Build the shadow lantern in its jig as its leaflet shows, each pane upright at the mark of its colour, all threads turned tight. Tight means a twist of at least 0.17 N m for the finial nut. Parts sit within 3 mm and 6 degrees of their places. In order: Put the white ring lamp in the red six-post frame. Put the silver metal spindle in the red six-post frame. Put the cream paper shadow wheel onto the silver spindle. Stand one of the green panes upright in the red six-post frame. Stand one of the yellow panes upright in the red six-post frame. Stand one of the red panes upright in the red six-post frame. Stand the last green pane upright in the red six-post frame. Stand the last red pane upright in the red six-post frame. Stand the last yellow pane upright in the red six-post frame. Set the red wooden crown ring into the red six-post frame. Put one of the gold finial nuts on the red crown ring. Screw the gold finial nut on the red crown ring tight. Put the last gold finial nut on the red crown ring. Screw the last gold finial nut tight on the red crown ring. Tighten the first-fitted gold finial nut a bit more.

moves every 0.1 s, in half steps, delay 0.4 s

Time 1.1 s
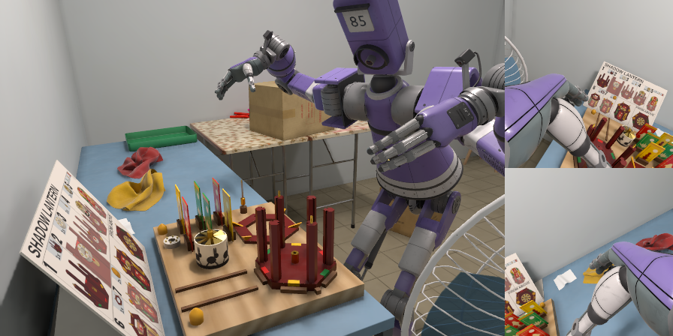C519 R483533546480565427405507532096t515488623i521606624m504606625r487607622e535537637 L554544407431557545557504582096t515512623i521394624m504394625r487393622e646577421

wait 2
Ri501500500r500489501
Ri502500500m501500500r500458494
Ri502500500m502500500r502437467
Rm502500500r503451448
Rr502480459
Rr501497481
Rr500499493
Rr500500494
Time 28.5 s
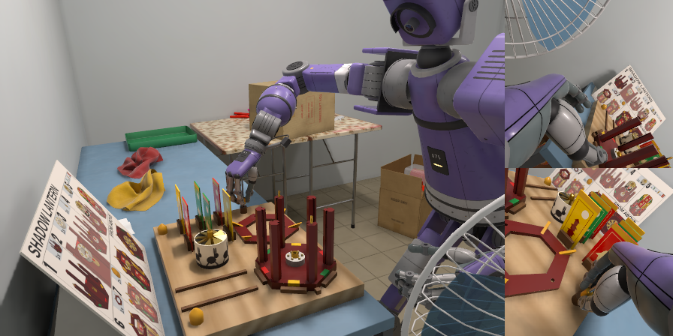C519 R486602489496600496425495434008t515535624i523558626m506558625r490540566e536529571 L561591387417507556555489583070t515496624i521411626m504411625r488410622e676584421

Rt502515495i499494497m500494497
Rr500500497
Ri498494498m500493497r500500497
R500496500t501512496r500500497
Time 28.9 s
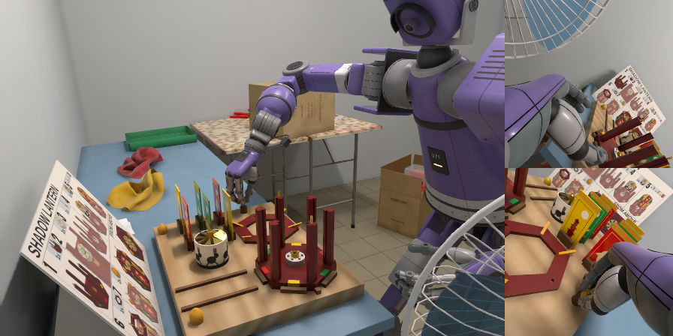C519 R486602489496600496425495434005t515536624i524555625m506556625r490540565e536529571 L561591387417507556555489583070t515496624i521411626m504411625r488410622e676584421

R500482500r500500497
R500464498
R503448492r500501497
R507434481
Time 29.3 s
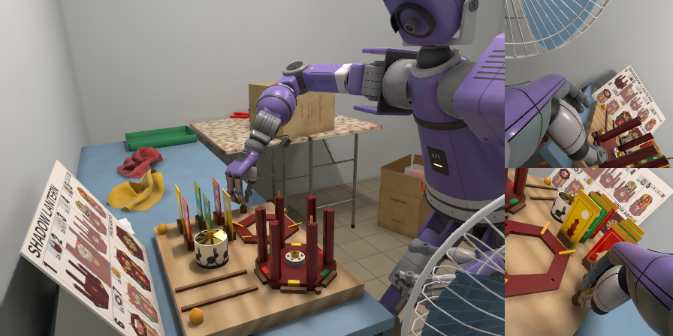C519 R486602489496600496425495434004t516537624i523555625m507556625r490540561e536529571 L561591387417507556555489583070t515496624i521411626m504411625r488410622e676584421

R513422465e487474489
R520416448r500501499e474466478
R523414438e470460468
R525416436
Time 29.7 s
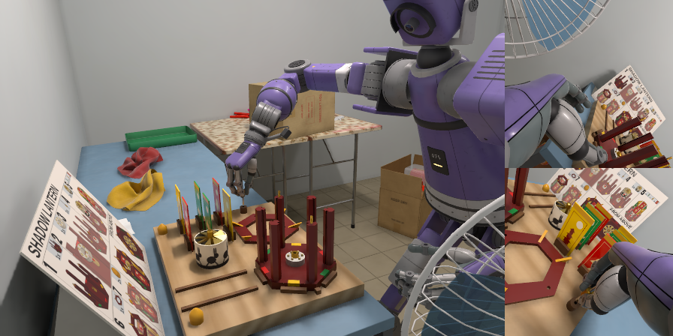C519 R486594488496600496425494434004t516537624i523555625m507556625r490541558e537528572 L561591387417507556555489583070t515496624i521411626m504411625r488410622e676584421

R527422430r500501499
R530430424
R534442413
R537456407e454448417
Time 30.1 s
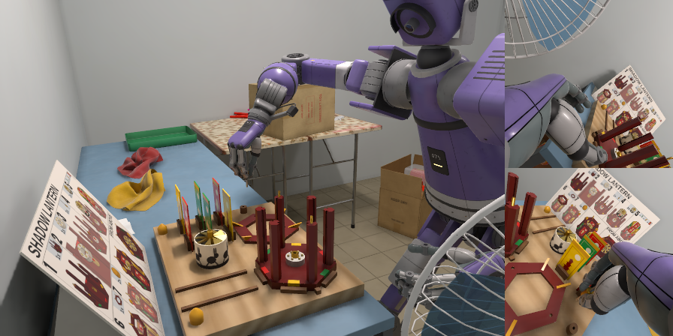C519 R491575476496600496425494434004t516537624i523555625m507556625r490542557e531519566 L561591387417507556555489583070t515496624i521411626m504411625r488410622e676584421

R541470401e455448405
R541480401
R540492397
R540502397
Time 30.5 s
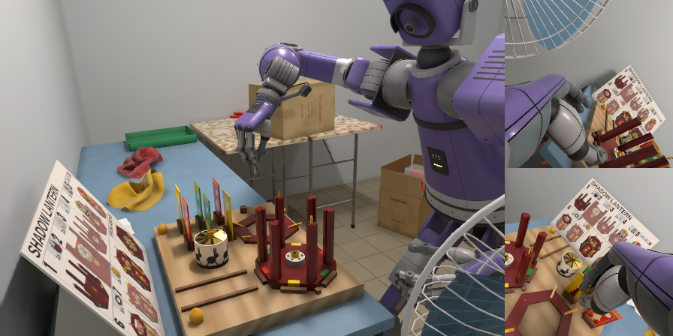C519 R497564461496600496425495434004t516537624i523555625m507556625r490543556e525512557 L561591387417507556555489583070t515496624i521411626m504411625r488410622e676584421

R542512397e475482382
R541522401e483488383
R534542415e486508397
R527562434
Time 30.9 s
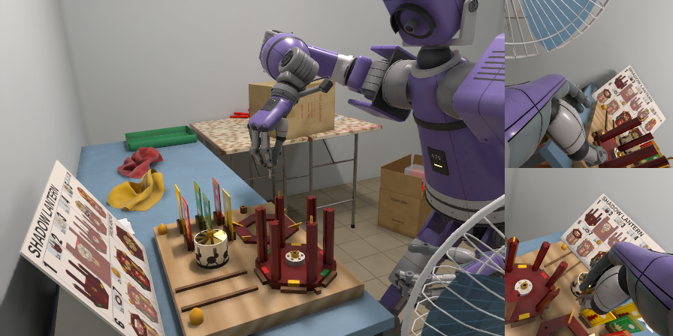C519 R505560441496600496425495434004t516537624i523555625m507556625r490543556e516504537 L561591387417507556555489583070t515496624i521411626m504411625r488410622e677584421

R515576463
R507584483
R502588498
R500584500
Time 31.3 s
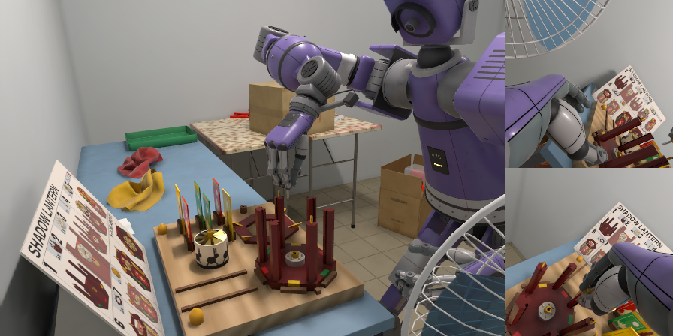C519 R513567422496600497425495434004t516537624i523555625m507556625r490543556e512502513 L561592387417507556555489583070t515496624i521411626m504411625r488410622e676583421

R500564500
R502542502
R502520502
R500506500
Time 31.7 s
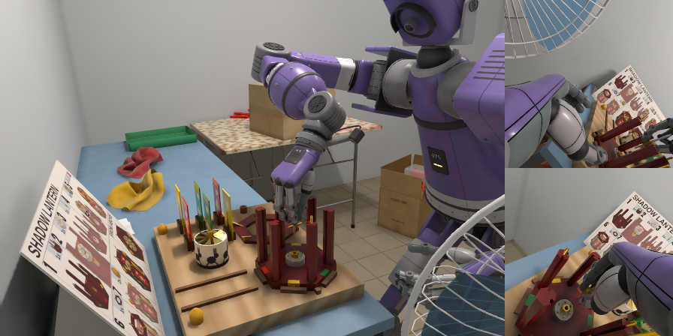C519 R514584418496600496425495434004t516537624i523555625m507556625r490543556e509512504 L561591387417507556555489583070t515496624i521411626m504411625r488410622e676584421

hold
hold
hold
R500500500504500502500
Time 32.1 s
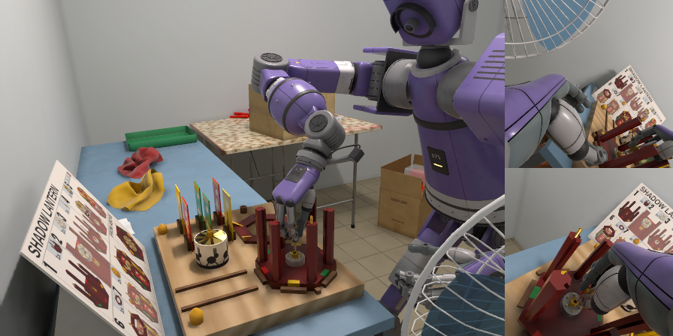C519 R515592418496600496425495434004t516537624i523555625m507556625r490543556e508519503 L561591387417507556555489583070t515496624i521411626m504411625r488410622e676584421

R500502498508500501500
R500506498508500501500
R500510498
R500512500
R500512500
R500512500
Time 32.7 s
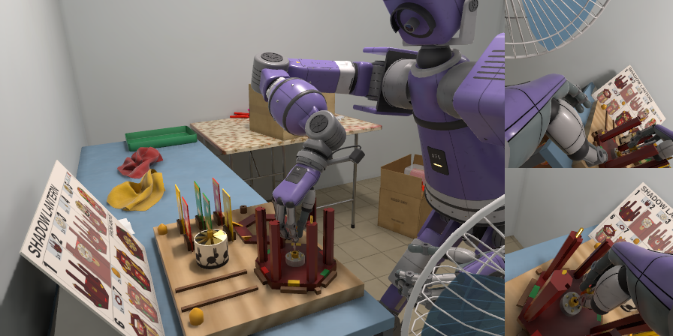C519 R515592418496600499425496434004t516537624i523555625m507556625r490543556e508518501 L561591387417507556555489583070t515496624i521411626m504411625r488410622e676584421

R500512500e500500498
R500512500
R500510500
R500512500
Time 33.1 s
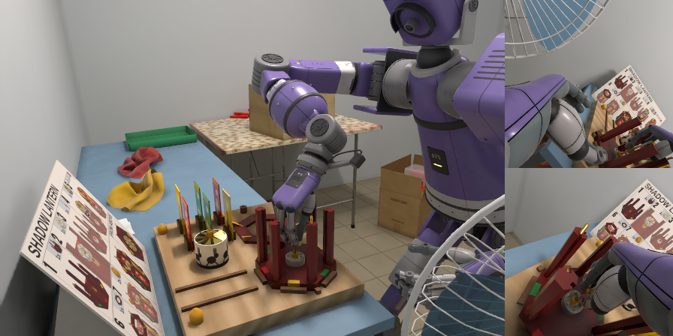C519 R514594418495600500425497434004t516537624i523555625m507556625r490543556e508519500 L561591387417507556555489583070t515496624i521411626m504411625r488410622e676584421

R500512500
hold
R500504500
hold
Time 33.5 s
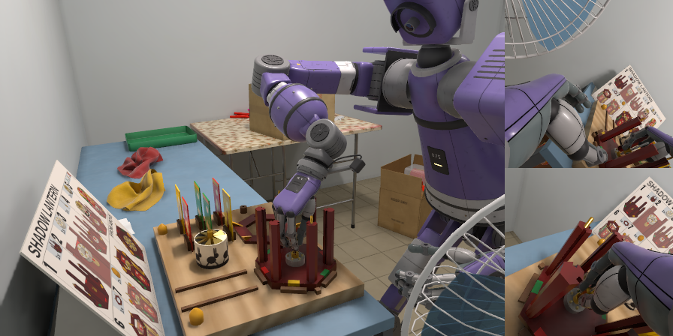C519 R515597418495600500425497434004t516537624i523555625m507556625r490543556e509520499 L561591387417507556555489583070t515496624i521411626m504411625r488410622e676583421

hold
Ri500495498m499494497
R500498500t500505498i500498499m500497499
R500496500t500499500i499500500m501500500
R500494500i499501500m500501500
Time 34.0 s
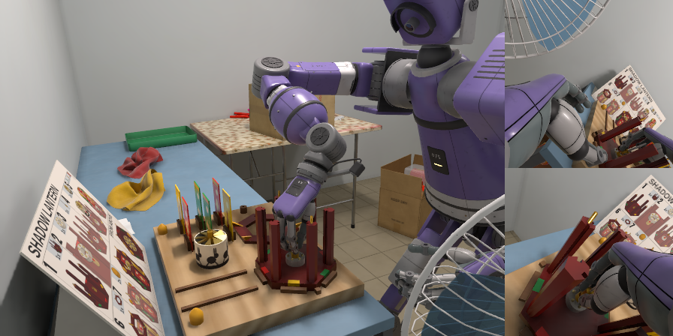C519 R514598418495600500425497434004t516537624i523555625m507556625r490543556e508521499 L561591387417507556555489583070t515496624i521411626m504411625r488410622e676583421

R500482500t500499500i499502500m500502500
R500466500t500498500i500503500m500503500
R500448500t500496500i500504500m500504500
R500438500t500498500i500504500r500499502
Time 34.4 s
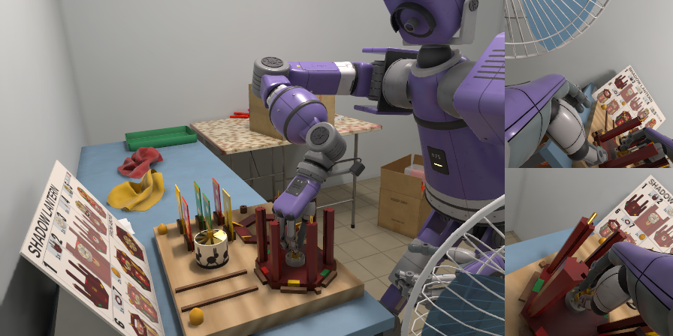C519 R514598418495600500425497434007t516535624i523556625m507557625r490543556e508521499 L561591387417507556555489583070t515496624i521411626m504411625r488410622e676583421

R500434500t500493500i500508500m500507500r500499505
R500434500t500495500r500497506
R500434500r500498506
R496434500i501501500r500499505
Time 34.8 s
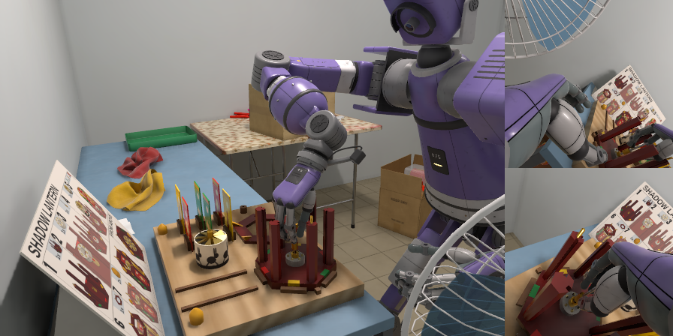C519 R515590418495600500425497434013t516532624i523560625m507561625r490543556e509517500 L561591387417507556555489583070t515496624i521411626m504411625r488410622e676583421

R472450506500508500500t500499500
R445466514498514500500r500500502e504482526
R419486522498518498500e500494532
R406502525498520498500
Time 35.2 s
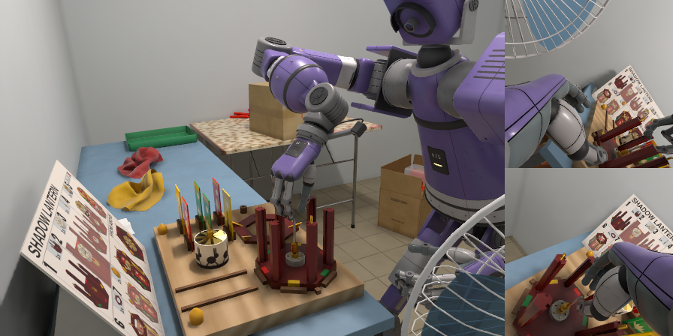C519 R514576418495600500425497434025t515527624i523567625m507567625r490540563e510509503 L561591387417507556555489583070t515496624i521411626m504411625r488410622e676583421

R400516526498522500500
R402530525498522500500
R404540525498520500500
R406546525498520502500
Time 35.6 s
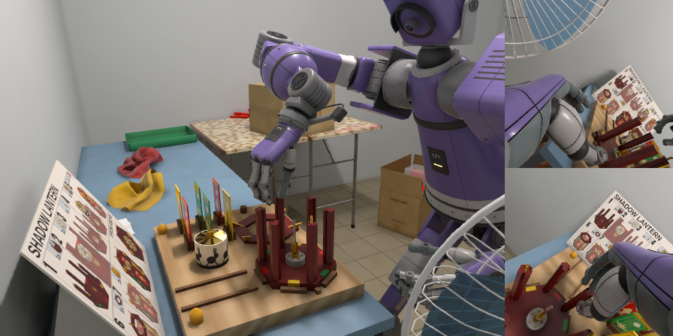C519 R500571422496600499418497443026t515527624i524567625m507567625r490540566e511506509 L561591387417507556555489583070t515496624i521411626m504411625r488410622e676583421

R417548522498518502500
R431544517498516502500
R457536511498510500500
R480530505
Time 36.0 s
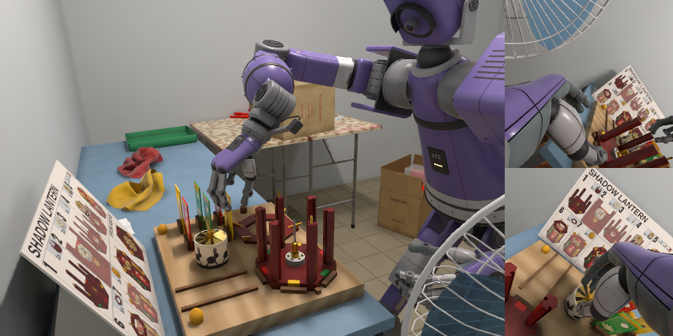C519 R482577426497600499411497454026t515527624i524567625m507567625r490540566e509510512 L561591387417507556555489583070t515496624i521411626m504411625r488410622e676583421

R496516500500502502500
hold
hold
R500500500
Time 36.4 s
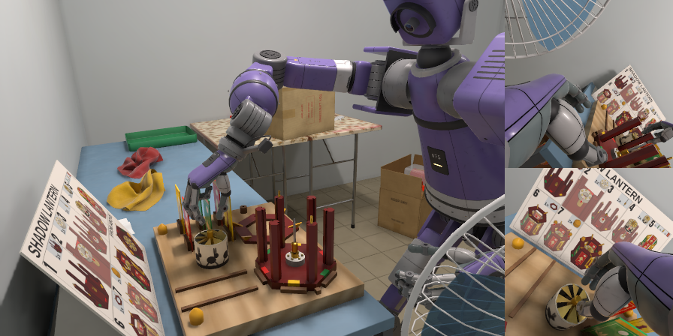C519 R470585429496600498407496463026t515527624i524567625m507567625r490540566e508517511 L561591387417507556555489583070t515496624i521411626m504411625r488410622e676583421

R500502500
R500514500498500500500
R500526500t500502500i500497500m499497500
R500532502t500504500i500495500m499495500
R500528500i500495500m500495500
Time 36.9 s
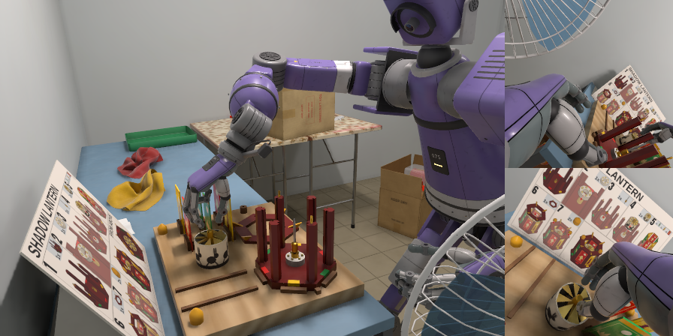C519 R470587429495600499407495464026t515527624i524567625m507567625r490540566e508518511 L561591387417507556555489583070t515496624i521411626m504411625r488410622e676583421

R500516500t500504500i500495500m500495500
Rt500503500i500495500m500495500
Rt499503500i500495500m500495500
Rt499504500i500494500m500495500
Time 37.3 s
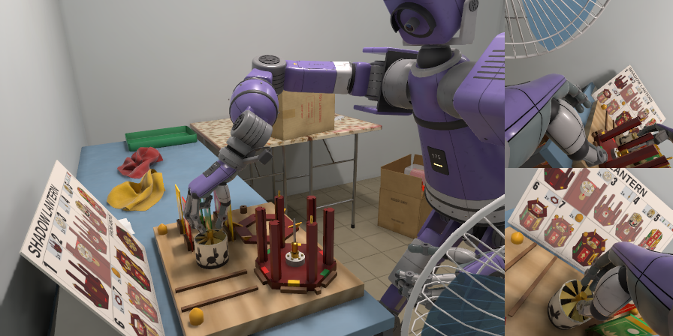C519 R470591430496600498407495464021t515528624i524564625m506565625r490540566e508521511 L561591387417507556555489583070t515496624i521411626m504411625r488410622e676583421

Rt500504500i500494500m500495500
Rt500499500m500497500
Rt501505498i499497498m500498498
Rt501512496i498496497m500496497r500501498
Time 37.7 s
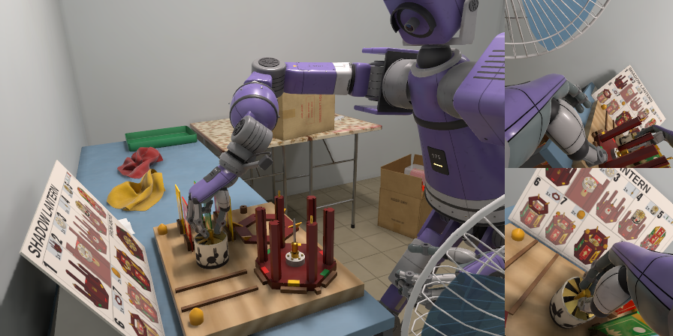C519 R470593430495600498407495464011t515532624i524558626m506558625r490540566e507522511 L561591387417507556555489583070t515496624i521411626m504411625r488410622e676583421

R500498500t502517495i498495498m500495497r500500497
R500484500t502515496i498494498r500500497
R502464498t501513496m499494497r500500497e502476502
R514440495i498492497r500500497e504462504
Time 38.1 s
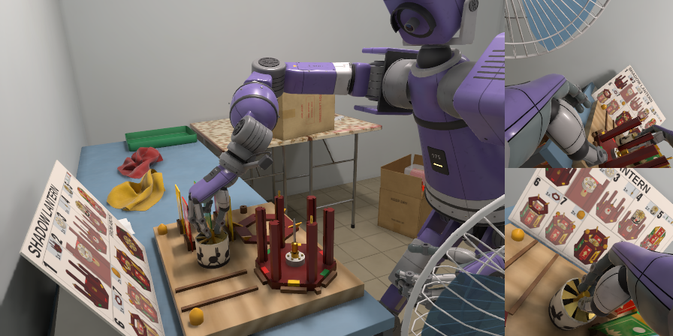C519 R470593430495600498407495464007t515532624i524554626m506555626r490540566e508522511 L561591387417507556555489583070t515496624i521411626m504411625r488410622e676583421

R526420494r500500497e506448506
R533406491
R537400489r500501497
R539402489
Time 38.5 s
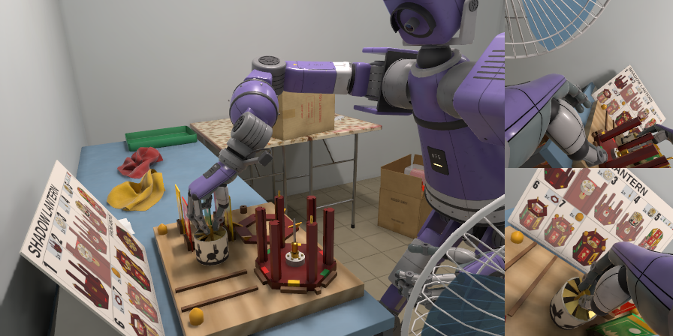C519 R470590429495600498407495464005t515535624i524555626m506556625r490540562e508520511 L560591387417507556555489583070t515496624i521411626m504411625r488410622e676584421

R545402489
R559414486r500501499
R575430480
R586454475
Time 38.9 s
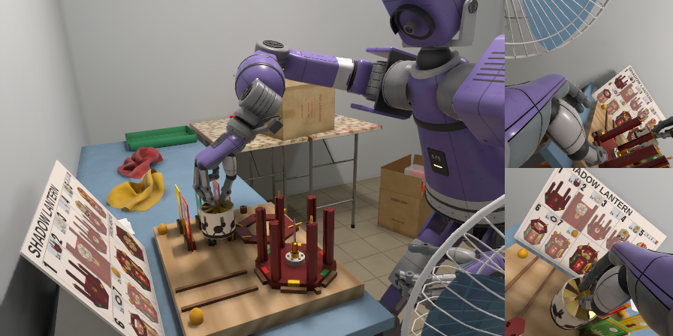C519 R476572428495600498407495464005t515535624i524555626m506555625r490541559e510509512 L561591387417507556555489583070t515496624i521411626m504411625r488410622e677584420

R596474473r500501499
R600500474e513472459
R595522477e511482453
R573546480
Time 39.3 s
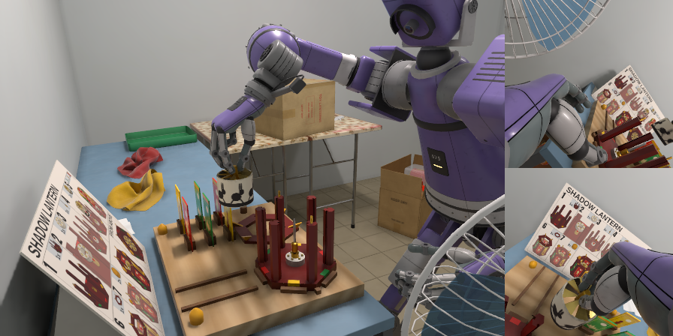C519 R488554425495600498407495464005t515535624i524555626m506555625r490542557e513499511 L561591387417507556555489583070t515496624i521411626m504411625r488410622e677584420

R549568486
R526574494
R508572499
R500558500
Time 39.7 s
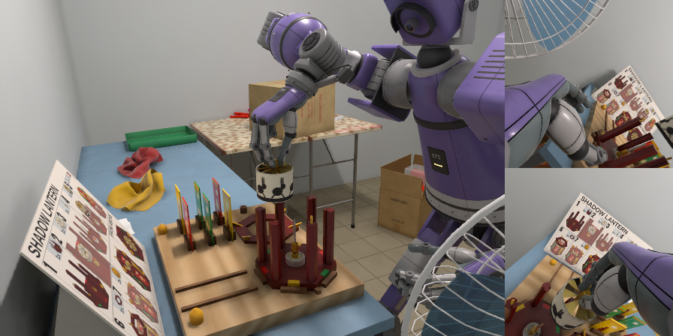C519 R508553420495600497407494464005t515535624i524555626m506555625r490543556e516494503 L561591387417507556555489583070t515496624i521411626m504411625r488410622e676583421

R500540500
R500520500
hold
R500500500
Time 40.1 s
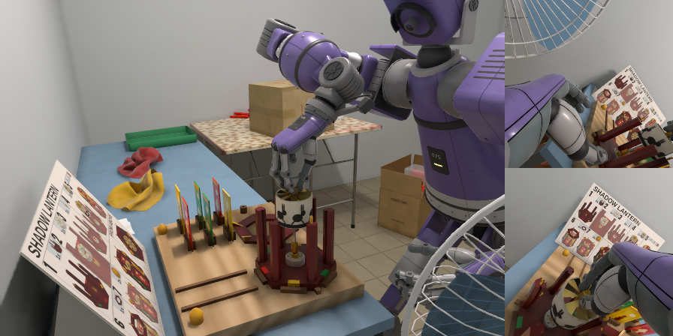C519 R514569418495600498407495464005t515535624i524555626m506555625r490543556e514501496 L561591387417507556555489583070t515496624i521411626m504411625r488410622e676583421

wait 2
R500502500496500498500
R500502500494500498500
R500506502t501512496m500495498
R500510500498500500500
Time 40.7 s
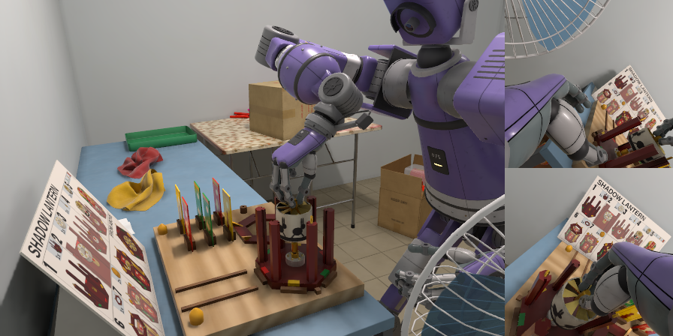C519 R514572418495600498407495464005t515535624i524555626m506555625r490543556e513503496 L561591387417507556555489583070t515496624i521411626m504411625r488410622e676583421

R500512500
R500512500
R500512500
R500512500
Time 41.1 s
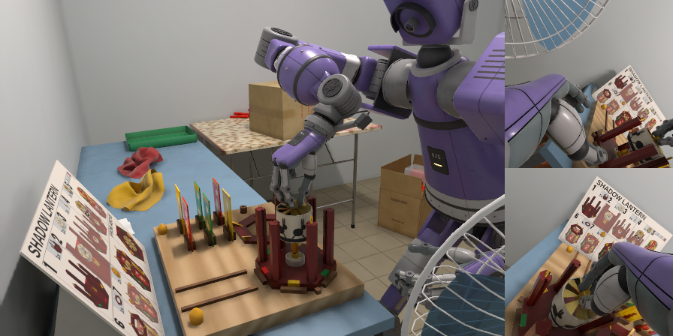C519 R514573418496600495407494464005t515535624i524555626m506555625r490543556e513503497 L561591387417507556555489583070t515496624i521411626m504411625r488410622e676583421

R500512500
R500512500
R500512500
R500512500
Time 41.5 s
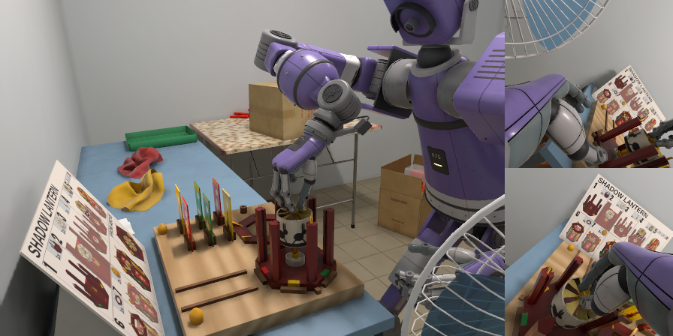C519 R514576418496600495407494464005t515535624i524555626m506556625r490543556e512505496 L561591387417507556555489583070t515496624i521411626m504411625r488410622e676583421

R500512500
R500510500
hold
hold
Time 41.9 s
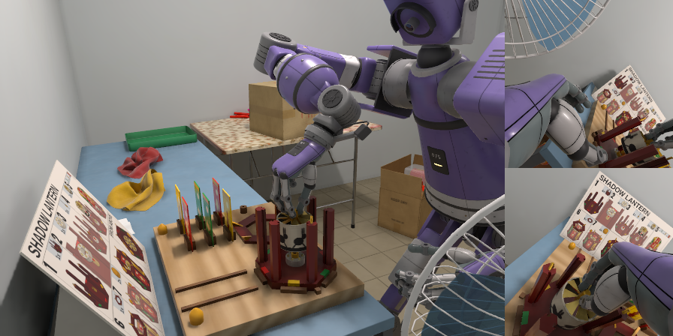C519 R514578418496600495407494464005t515535624i524555626m506556625r490543556e512506496 L561591387417507556555489583070t515496624i521411626m504411625r488410622e676583421

hold
Rt500506498i499496498m500497499
R500498500t500501500i500499500m500499500
Rt500499500i500501500m500501500
R500494500
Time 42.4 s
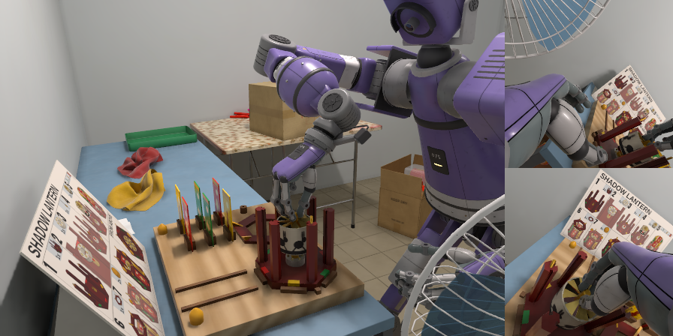C519 R514580418496600495407494464005t515536624i524555626m506556625r490543556e512508495 L561591387417507556555489583070t515496624i521411626m504411625r488410622e676583421

R500482500i500501500m500501500
R498468502t500499500i500502500m500502500e505478510
R485456509t500496500i500504500m500504500e504472526
R468454522498500498500e502474548
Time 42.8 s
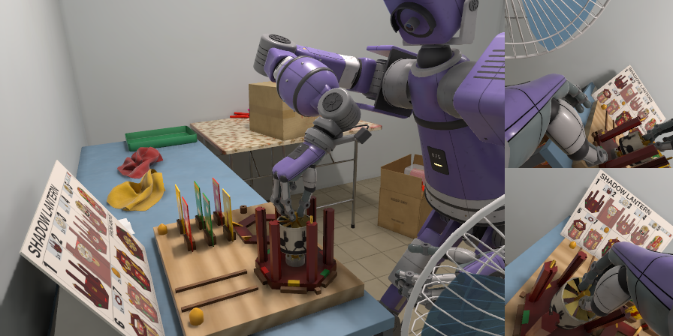C519 R514579418496600495407494464008t514533624i524557626m506557625r490543556e512507495 L561591387417507556555489583070t515496624i521411626m504411625r488410622e676583421

R443458538t501499500i500504500m500503500r500499503
R424470552498502498500r500498506
R414486557496502498500r500497507
R414502557r500499506
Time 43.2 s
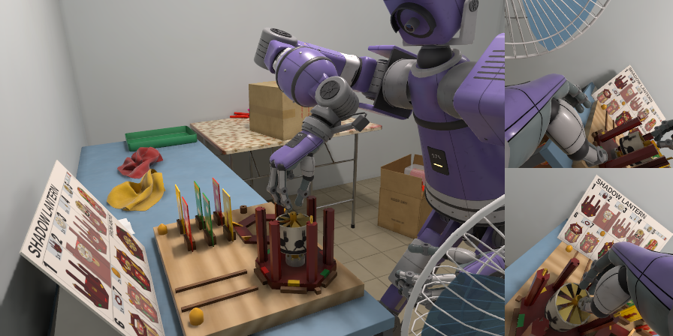C519 R511571420496600494407495464015t514530624i524560626m506560625r490543556e512503500 L561591387417507556555489583070t515496624i521411626m504411625r488410622e676584421

R414514559498502500500r500500504
R414520559498502500500
R416524556496502500500e504522558
R414524557r500500501
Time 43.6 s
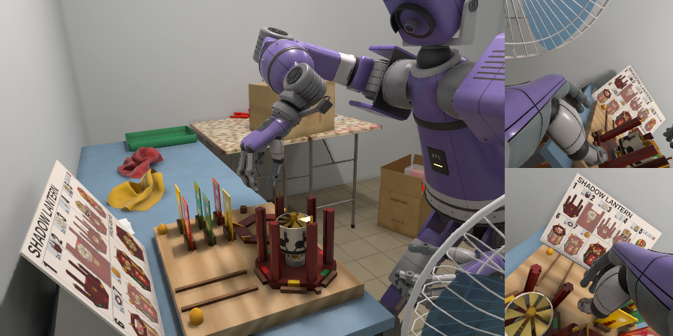C519 R497568429497600492407495465016t515531624i524562626m506562625r490540562e512503513 L561591387417507556555489583070t515496624i521411626m504411625r488410622e676584421

R416522556496502500500
R424524554496502498500
R449534536
R475544518t500502500i500496500m500497500
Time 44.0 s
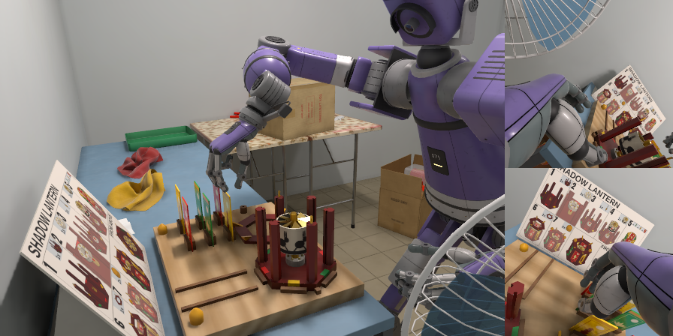C519 R477572442498599490406494466016t515531624i524563626m506562625r490540566e512509529 L561591387417507556555489583070t515496624i521411626m504411625r488410622e676584421

R494542502t500504500i500494500m500495500
R498532500t500504500i500493500m500495500
R500518500t500504500i499493499m500495499
R502508500t500504500i499493499m500495500
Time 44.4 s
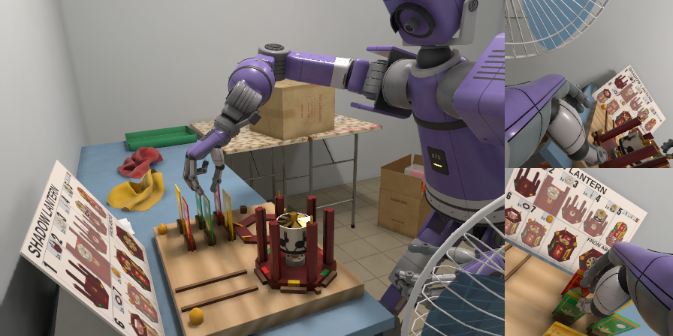C519 R467578450499599488406495466016t515531624i524562626m506562625r490540566e513513534 L561591387417507556555489583070t515496624i521411626m504411625r488410622e676584421

Rt500504500m501495500
Rt500502500i500499500m500496500
Rt500506498i499498499m500499499r500500499
Rt501512496i499495498m499497497r500500497
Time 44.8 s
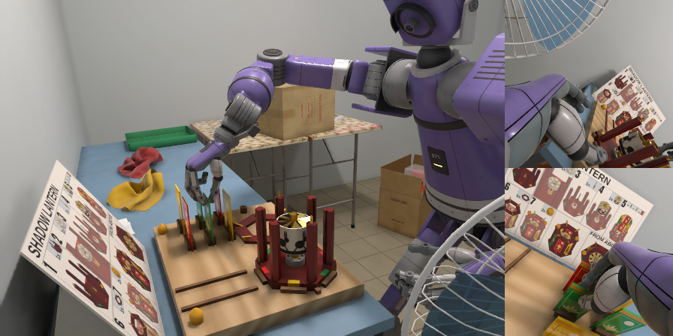C519 R466584450498599488406494467004t515536624i524554625m506555625r490540566e512517534 L561591387417507556555489583070t515496624i521411626m504411625r488410622e676584421

Rt502517494i498492497m499494496
Rt502515494r500500497
R500496500t502516494i498491496m500492496r500500497
R500484500t502515494
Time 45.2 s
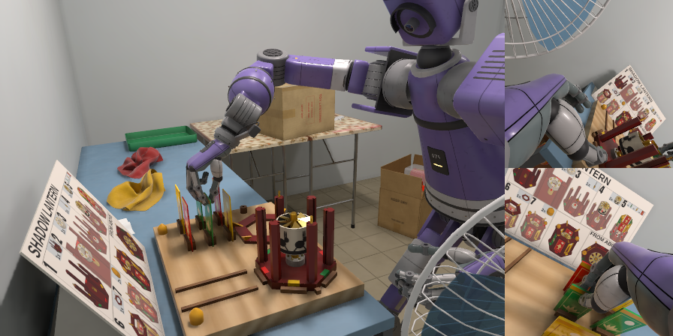C519 R466584450498599488406494467000t515538624i523552625m506553625r490540565e512517534 L561591387417507556555489583070t515496624i521411626m504411625r488410622e676584421

R500466500r500500497
R500450500500502500500e506472502
R504438498500506500500m499493497r500501497e508464501
R512434493500516500500e505462488
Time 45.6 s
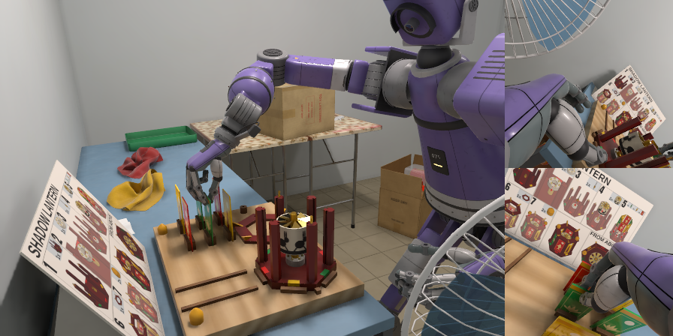C519 R466583450498599488406494467000t515539624i524552625m506553625r490541561e512517534 L561591387417507556555489583070t515496624i521411626m504411625r488410622e676584421

R521432486500526500500e504460480
R527430482500534500500i497492497r500501498
R527432482500536500500
R527432482500536500500
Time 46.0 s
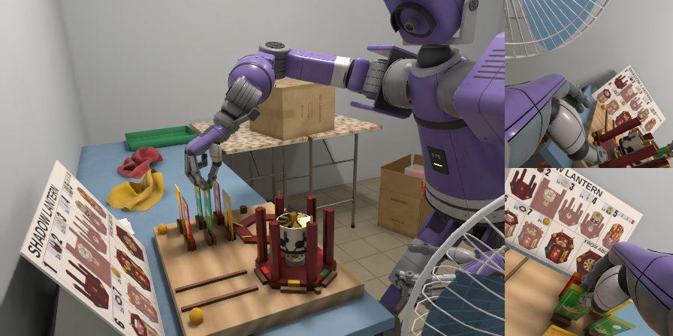C519 R467571450497599488404494472000t515539624i524551625m506552625r490541558e513510534 L561592387417507556555489583070t515496624i521411626m504411625r488410622e676584421

R529434482502536500500
R533440479502538500500
R536450477502538500500
R542462471500536500500
